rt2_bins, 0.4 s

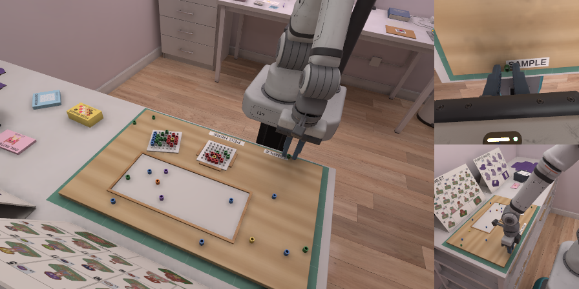R 385 103 33, -1 0 -100, 7 -100 0, 18. Camera 944 99 528, -68 -26 -69, -43 90 8

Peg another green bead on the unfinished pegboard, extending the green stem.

0 128 128 128 128 128 128 237
